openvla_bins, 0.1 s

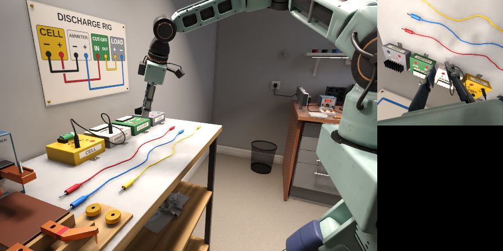R -154 -60 756, -30 80 52, 15 58 -80, 30. Base. Camera 298, 2 -96 -30

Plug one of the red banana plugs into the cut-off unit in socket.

134 127 136 135 121 107 56 128 128 128
